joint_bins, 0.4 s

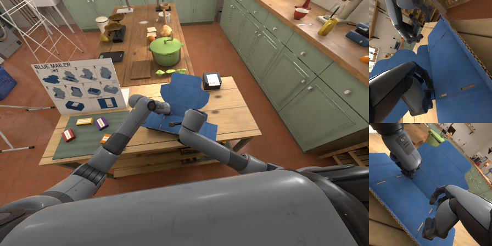R joints 7 26 -49 119 -9 -89 65, 449 -83 863, -5 0 -100, 98 -18 -5, 21, tips 18 21 107, 26 72 109, 6 44 75, -13 40 66. L joints 22 21 -32 92 51 -61 -67, 577 43 817, 38 -1 -92, 4 100 1, 0, tips 10 -34 107, 24 -46 106, 6 -45 61, -14 -43 57. Torso joints 707. Head -8 59. Camera 113 -12 1446, 52 -7 -85, -14 -99 0

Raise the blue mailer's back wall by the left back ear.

128 128 128 128 128 129 129 57 128 128 128 128 128 128 128 128 128 128 128 128 127 128 128 129 127 128 128 1 128 128 128 128 128 129 128 128 128 128 128 128 129 128 128
